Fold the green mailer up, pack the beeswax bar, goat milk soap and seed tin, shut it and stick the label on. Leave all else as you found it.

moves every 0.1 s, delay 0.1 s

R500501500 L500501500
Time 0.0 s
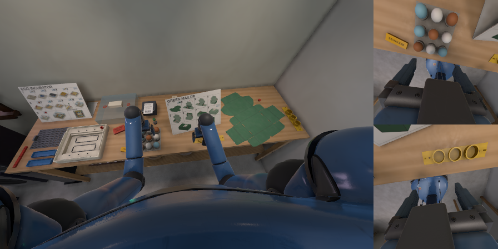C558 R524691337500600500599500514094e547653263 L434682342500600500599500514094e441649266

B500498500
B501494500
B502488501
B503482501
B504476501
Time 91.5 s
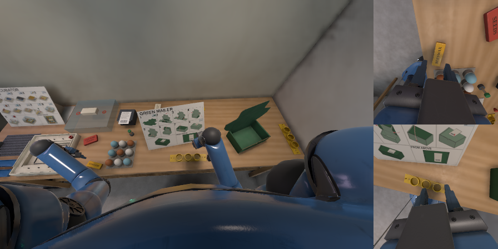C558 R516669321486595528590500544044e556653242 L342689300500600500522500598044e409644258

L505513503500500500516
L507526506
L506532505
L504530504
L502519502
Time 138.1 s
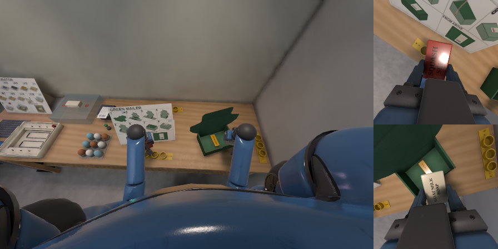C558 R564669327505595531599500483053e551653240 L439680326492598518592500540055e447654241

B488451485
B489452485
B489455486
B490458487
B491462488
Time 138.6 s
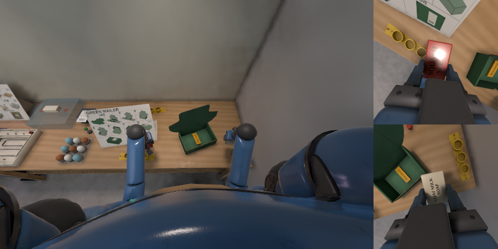C558 R564669327505595531599500483053e551653240 L439680325492598518592500540055e446654241

B492467490
B493472492
B495477493
B496482494
B497488496
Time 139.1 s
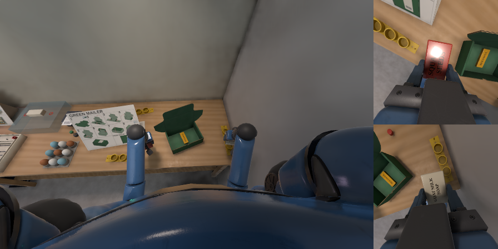C558 R564669327505595531599500483053e549653240 L439680326492598518592500540055e444654241

B499494498
hold
hold
hold
hold
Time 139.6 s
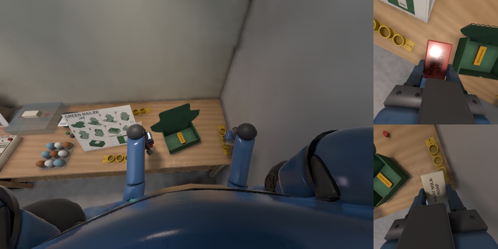C558 R564669327505595531599500483053e549653240 L439681326492598518592500540055e444654241

hold
R499502501500499500500
R482509510500495500500
R464517519499491500500
R456520524499488500500
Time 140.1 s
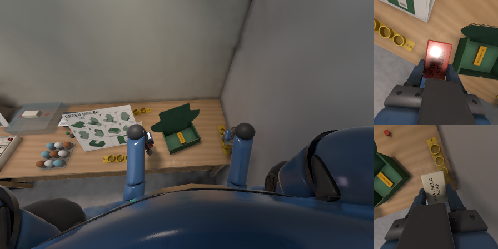C558 R558671331504595531599500488053e550654243 L439680326492598518592500540055e444654241

R456520525500488500500
R456520524500488501500
R457520523499488501500
R457520524499488501500
R457520524500488501500
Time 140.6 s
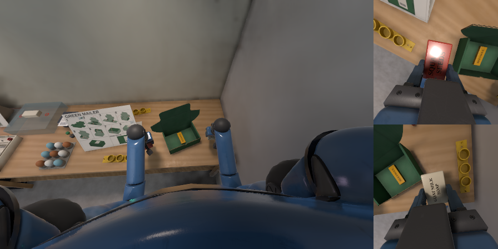C558 R535682344498596529599499510053e550654254 L439680326492598518592500540055e444654241

R456520524500488500500
R456521524500488500500
R458523523499488501500
R462528521499488501500
R472537516500491500500
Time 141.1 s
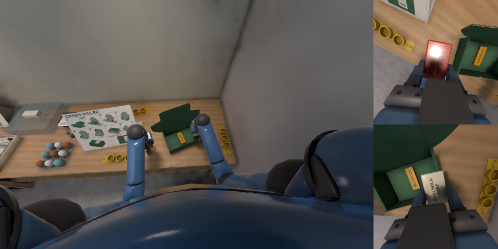C558 R512694356491596526595500532053e544652269 L439681326492598518592500540055e444654241

R482546510500494500500
R492550505
R498549501501499501500
R500537500
R501521500
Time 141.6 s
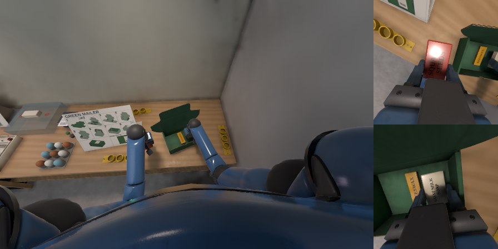C558 R505719360489596525592500540053e542651272 L439681326492598518592500540055e444654241

R501509500
hold
hold
R500502499500500500510 L522508501501500501500
R500501499499500500508 L543515504502500501500
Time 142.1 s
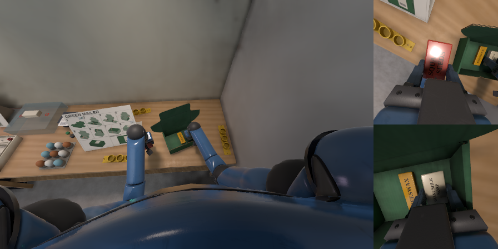C558 R505722361489596526592500540052e542651273 L440681326492598518592500540055e444654240

R500495500 L548517514503500501500
R501486501 L544517525503500501500
R500471501 L540517534503500500500
R500461500 L537518537503500500500
R500456500 L537519533503501501500
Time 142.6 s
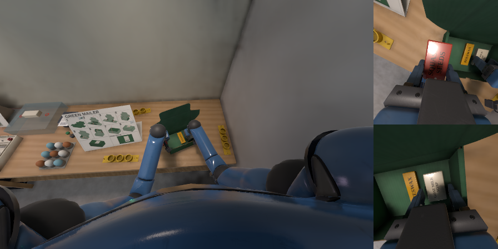C558 R505712360489596525592500540060e542651272 L464690337490597523592500540055e449653251

R500456501500499500472 L536524526503501501500
R502461504500492500500 L526536514503500500500
R504468507500485500500 L513547504502500500500
R505471509500482500500 L504553499
R505471509500481499500 L500552499501500500500
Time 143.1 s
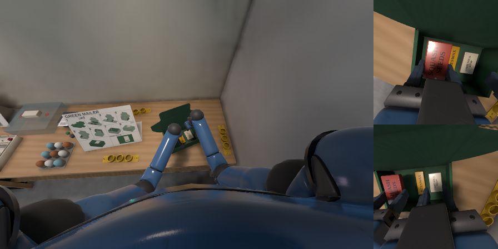C558 R506691362485596523585500553032e542650276 L477709346488596526592501540055e453651257

R505471509500481499500 L499539500
R505472509500481500500 L500522500
R506472509500481500500 L500509500
R506472508500482500500
R506471508502482500500 L499501499
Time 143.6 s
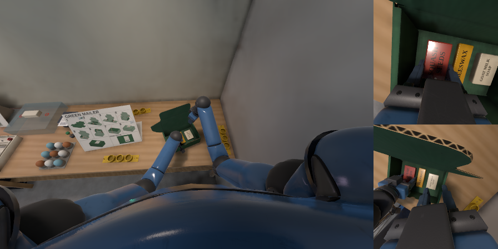C558 R510674367478596517560500580032e542647286 L477723346488596527592500540055e454651258

R505472508505483501500
R505478507506487501500
R504484506507491501500 L500501500
R504486505507492501500
R504486505507492501500
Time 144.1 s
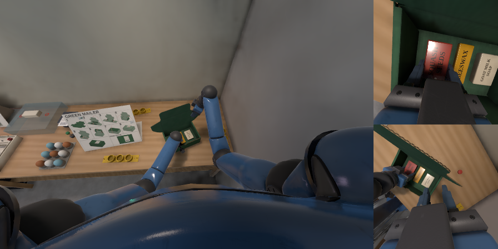C558 R512662371473594520538491592032e543645290 L477723346488596527592500540055e454651258

R506482509508489501500
R509481513509486500500
R512492517506484497500
R513505519502484495500
R511511516499486496500
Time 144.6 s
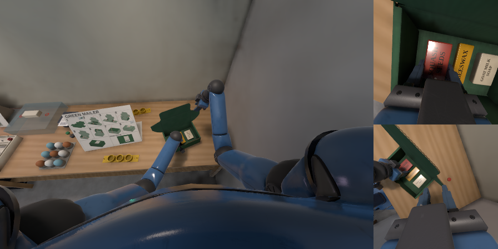C558 R517655378469592524514479597032e545642297 L477723346488596527592500540055e453651258

R508513511498489497500
R506514507498490497500
R505513506498490496500
R505513506497490496500
R505514507496490497500
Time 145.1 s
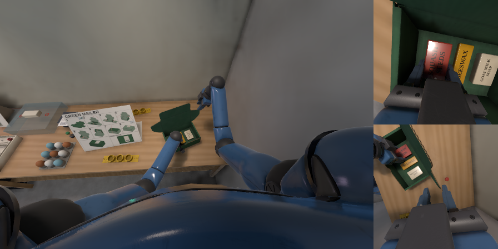C558 R521661383471595514491483598032e546638303 L477723346488596527592500540055e453651258

R506514507496490498500
R506514507496490498500
R506514506495490497500
R505513506494489498500
R505513507494489498500
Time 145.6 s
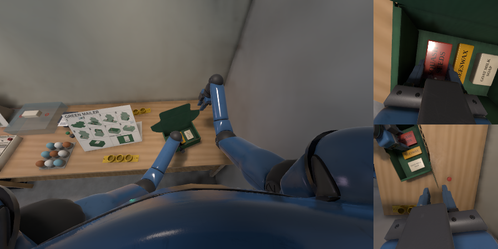C558 R524669387474596499472493596032e546632311 L477723346488596527592500540055e453651258

R505513507495490498500
R503508504497494499500
R501503501
hold
hold
